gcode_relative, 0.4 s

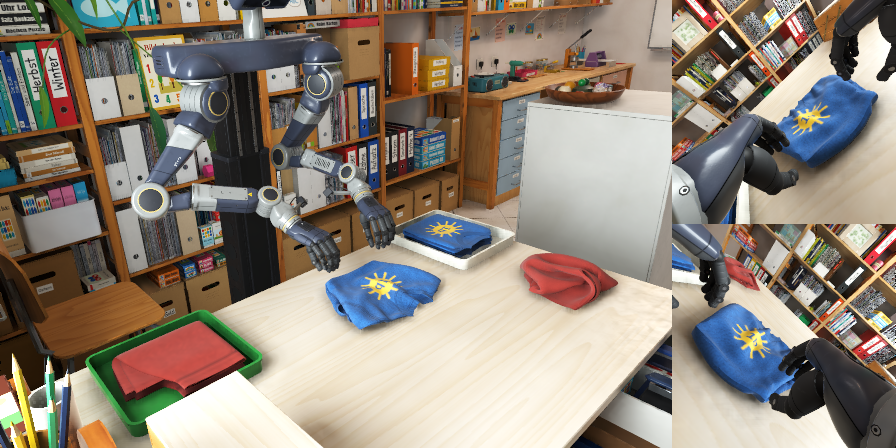R 415 -85 83, 30 8 -95, 92 25 31, 37, tips 15 21 124, 21 72 126, 4 73 125, -13 72 121, -28 75 109. L 411 110 80, 29 -10 -95, -91 29 -31, 37, tips 15 -21 124, 21 -73 125, 4 -73 126, -12 -73 122, -27 -75 109. Base. Camera 1369 -881 717, -69 61 -38, 67 74 -5

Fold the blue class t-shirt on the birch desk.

T1 G91 G1 X32.4 Y-5.9 Z22.4 A-1.8 B5.8 C-2.7 S37.0
T2 G91 G1 X30.7 Y7.8 Z23.2 A2.1 B6.0 C2.9 S36.7
